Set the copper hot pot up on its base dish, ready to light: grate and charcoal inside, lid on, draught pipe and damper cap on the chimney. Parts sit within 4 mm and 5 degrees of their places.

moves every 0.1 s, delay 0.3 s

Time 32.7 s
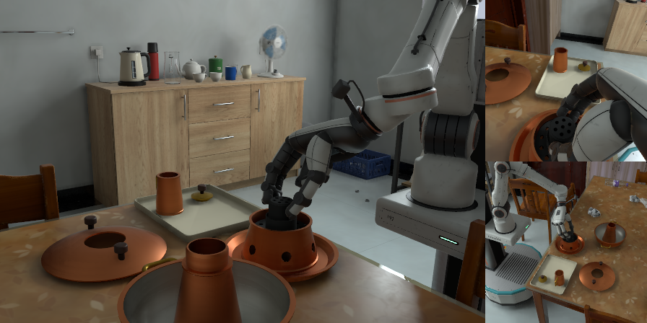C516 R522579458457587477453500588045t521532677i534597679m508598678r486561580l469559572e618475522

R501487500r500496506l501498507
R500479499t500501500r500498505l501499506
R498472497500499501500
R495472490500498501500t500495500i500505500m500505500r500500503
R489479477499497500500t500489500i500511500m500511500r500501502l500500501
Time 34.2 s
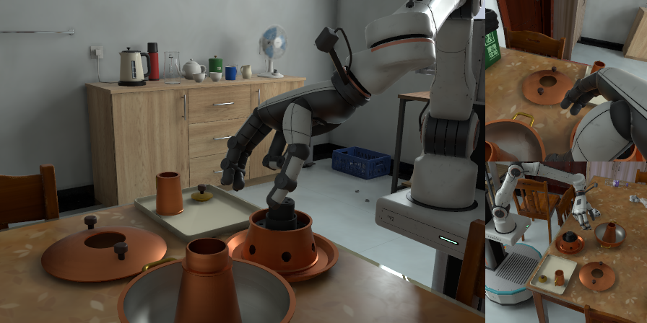C516 R505559420461587471441500581084t521514676i534619678m509619678r486557593l469556584e605486499

R483498462498495501500
R486501470498496501500
R490502479498497502500
R494503488
R497502495
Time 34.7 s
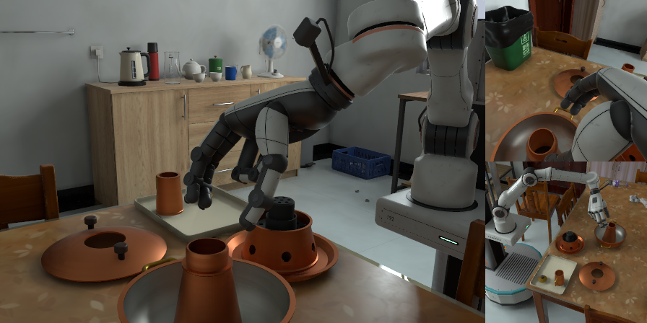C516 R496558398464587467434501576084t521514676i534619678m509619678r486557593l469556584e597499486

R498501499499499500500
hold
hold
hold
hold
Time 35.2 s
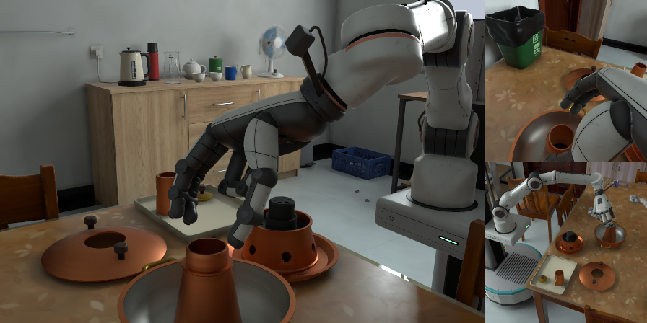C516 R493560390464587465432501574084t521514676i534619678m509619678r486557593l469556584e595505481

hold
R500499502
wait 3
R501505502
R501512502
R501519502
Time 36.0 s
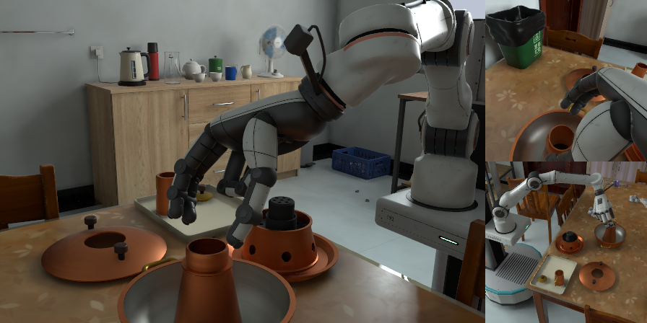C516 R493560391464587465432502573084t521514676i534619678m509619678r486557593l469556584e595504481

R501522502
R501523502
R500522501t500502500i499498500m500498500
R500517501
R501511502
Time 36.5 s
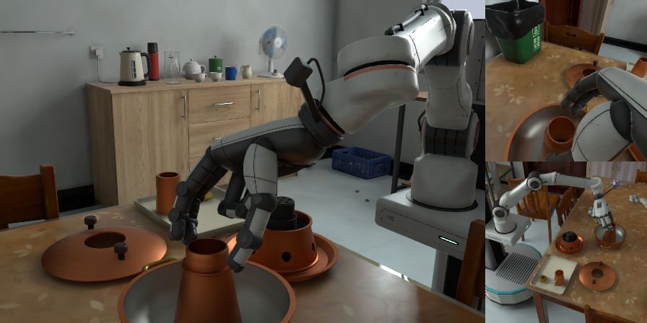C516 R493569391464587465432501573084t521514676i534619678m509619678r486557593l469556584e595505481

R501503502
R500500501
R500499501
Rt500505500i500495500m500495500
hold
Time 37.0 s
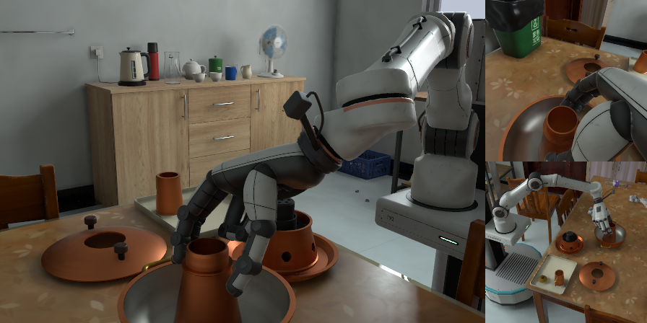C516 R493576391464586465432501573080t521516676i533617678m509617678r486557593l469556584e594506480

Rt500505500i500495500m500495500
Rt500504500i500495500m500495500
Rt500504500m500495500
Rt500504500i500496500m500495500
Rt500504500i500496500m500495500
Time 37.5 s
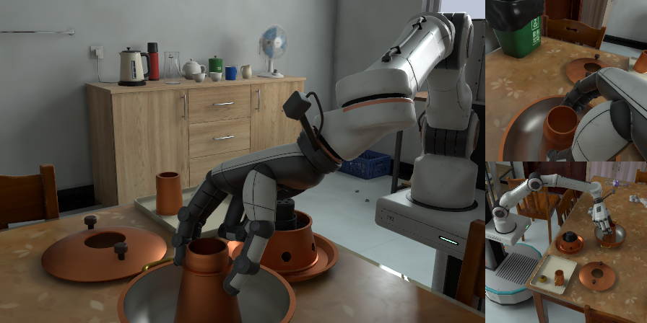C516 R493576391464587465432501573070t521521677i533612678m508612678r486557593l469556584e594506480

Rt500504500i500496500m501500500
Rt500504500i500501500
Rt500505499i500498500m500497499l501500500
Rt501516498i500493499m499490498r500500497l501500497
Rt502526495i499486498m499485496r500500496l501501496
Rt502528494i499485498m500484496r500500496
Rt502530493i499484497m500483495r500500496l501501496
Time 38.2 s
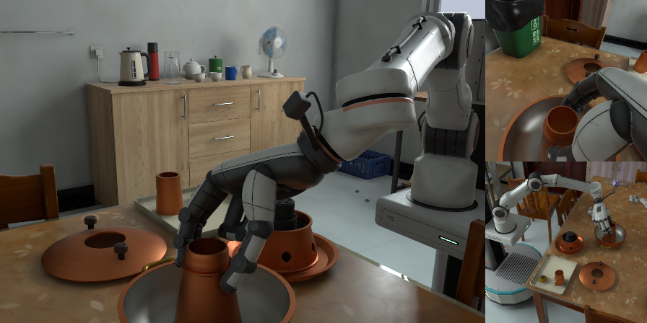C516 R493576391464587465432502573060t522527676i533607678m509608678r486557593l470556584e594506480

Rm500483496r500500496
Rr500501496l501501497
Rr500501496l500501497
R500494501
R500487501r499501496l500501497
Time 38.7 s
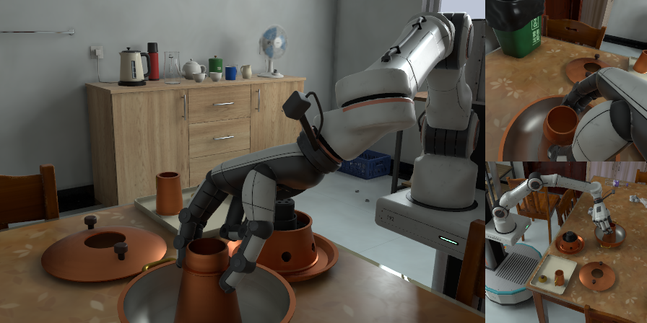C516 R493576391464587465432502573056t522528676i534605678m509606678r486557587l470557578e594506480

R502475505
R506463514t504530493i498486497r499501497l500501497
R511457526500499500500
R515462536t505530493m499484495r500502498
R517467541501500499500
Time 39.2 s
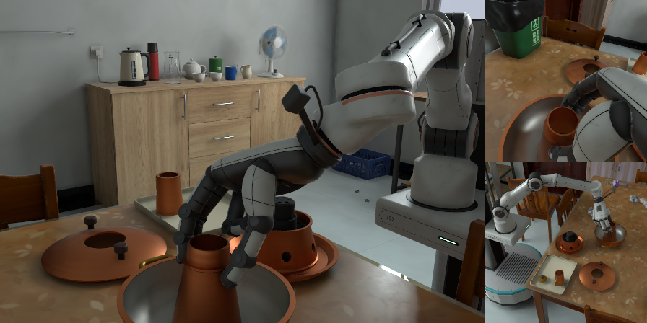C516 R494571392464587465432502573056t520528677i534604678m509606678r486559582l470559574e596502483

R519472544
R519473544501501499500
R520475545
R520477547502500499500
R519479547
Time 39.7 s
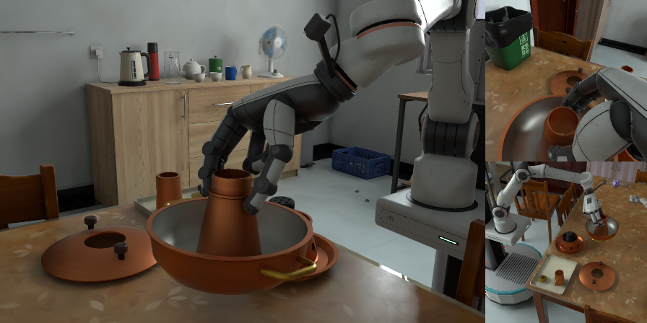C516 R501555410465587465431502573056t521527677i533604678m509605678r486560580l469559572e604487499

R520480548502501498500
R521481547
R520485547
R519488547
R517495541502500499500
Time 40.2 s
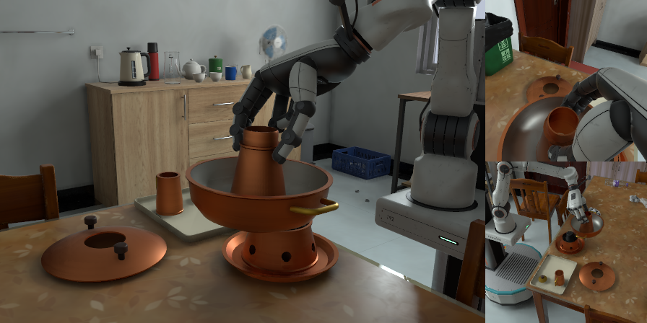C516 R513544437467588467431502573056t521527677i533604678m508605678r486560580l469559572e619474525

R514504531502500498500
R508514519t505530493r499501499
R503520508
R501519502
R501512501
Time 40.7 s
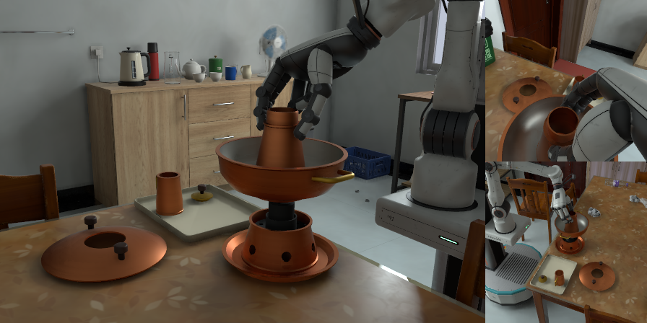C516 R522544458468589468431502573056t521528677i533604678m508605678r486560580l469559572e630472540

R501503501
R501498501
hold
hold
R501500502
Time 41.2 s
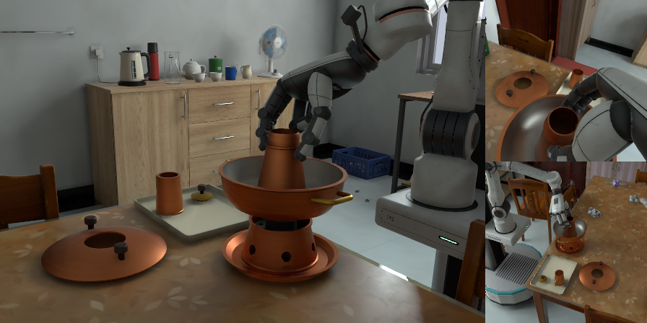C516 R522552459468589468432502573056t521527677i533604678m508605678r485561579l469559572e629472539

R501504502
R500508502
R501508502
R501507502
R501503501
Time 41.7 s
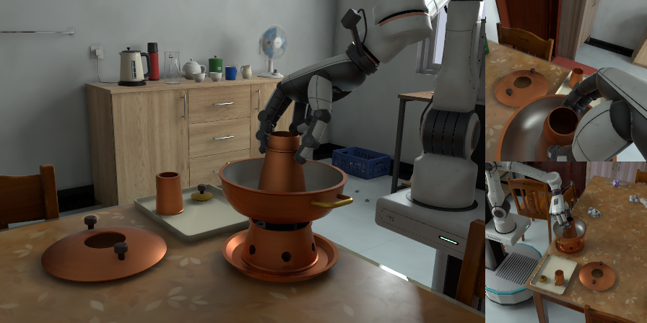C516 R522554459469590468432502573056t521527677i533604678m508605678r485561579l469559572e629472539

hold
hold
hold
R500500501t503523495i499487497m500491497r500501500
Rt503516498i500501498m500492497r500500501
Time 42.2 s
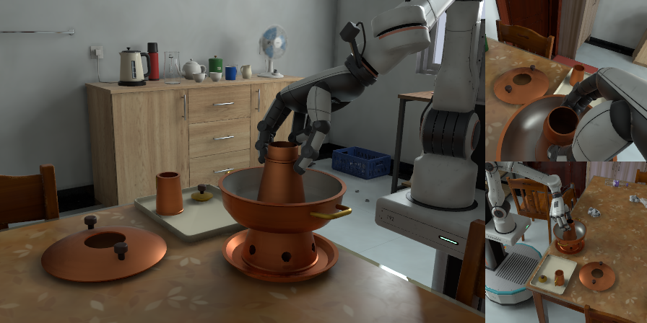C516 R522558459469589468432502573056t522527677i533605678m508605678r485561579l469559572e628472538

R501500501t500487503i501534495m500514499r500498520l502496508
Rt501445492i499562483m499554489r497519560l502497539
Rt501427479i497567476m498573476r494578576l496536572
Rt502437472i496542479m497556477r491620545l487602554
Rt496470480r499600507l482618509
Rt497489488i499510492m499510492r503549487l490585471
Rm500507494r504516491l498532473
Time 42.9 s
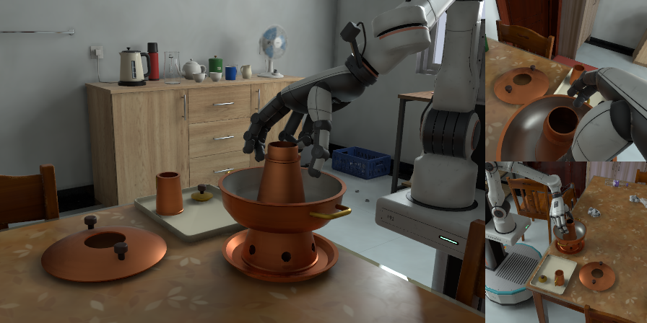C516 R522558459468589468432502573136t523480672i532662663m508654669r483578641l470556614e628472538

R500499501r501510494
R500493501l501503495
R500485501
R500475501
R500467500
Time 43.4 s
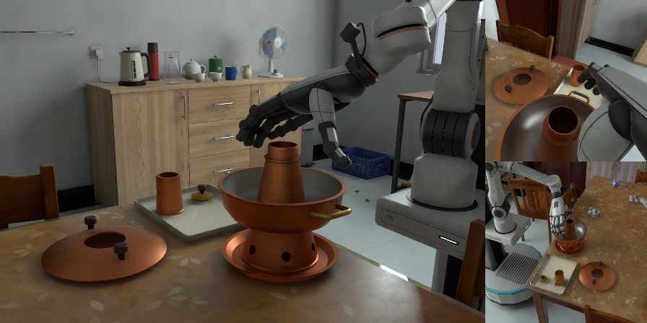C516 R522558459468589468432502573136t521448649i530684648m506684649r482683645l456677619e628472538

R497468501
R493475501500501499500t500502501i500498502m500499502r500498502l501497504
R483490500t500505504i500495506m500495506r500494506
R471504500501501499500t500505504
R461514500501501499500t501506504i500495506m500495506r500495505
